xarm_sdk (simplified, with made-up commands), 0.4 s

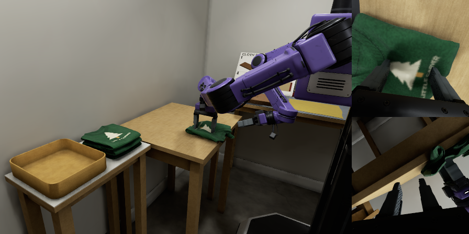R 330 -124 757, 91 10 -40, 5 94 35, 36. L 477 -2 743, 0 0 -100, 100 -1 0, 80. Base. Camera 127 920 1149, 46 -82 -34, -87 -50 4
right.set_servo_cartesian([329.6, -124.2, 756.5, 139.3, 57.9, 140.9])
right.set_gripper_position(326)
left.set_servo_cartesian([477.5, -1.6, 742.9, 180.0, 0.0, 89.6])
left.set_gripper_position(722)
base.move(0.0, 0.0, 0.0)

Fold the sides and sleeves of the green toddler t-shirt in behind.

right.set_servo_cartesian([316.8, -107.0, 742.9, 117.7, 51.0, 111.3])
left.set_servo_cartesian([477.6, -1.7, 741.1, 179.8, 0.0, 89.7])
left.set_gripper_position(723)
